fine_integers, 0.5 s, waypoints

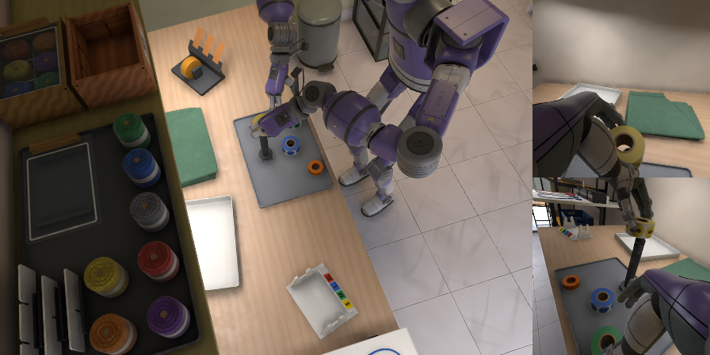R 381 -95 106, -18 34 -92, 90 43 -2, 69, tips 15 5 124, 24 89 126, 6 88 125, -10 40 66. L 518 -4 214, 10 -53 -84, -98 -17 0, 54, tips 15 -11 125, 24 -80 126, 6 -80 126, -10 -42 56. Base. Camera 801 662 1265, -17 -43 -89, -87 50 -7
38086,-9498,10620,-14864,-23592,-2734,6869,1498,486,12448,2389,8875,12556,577,8835,12529,-1022,4005,6625,51828,-364,21443,20742,-17434,6123,5413,1514,-1058,12457,2357,-7956,12560,644,-7987,12556,-998,-4202,5585,0,0,0

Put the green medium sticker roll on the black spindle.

37110,-9125,5882,-13754,-23613,-3091,6925,1517,504,12441,2386,8895,12554,578,8852,12531,-1024,4004,6635,51961,-1314,20888,20728,-17430,6175,3972,1610,-2463,12353,2366,-7256,12533,638,-7256,12427,-996,-4205,5577,3,6,1
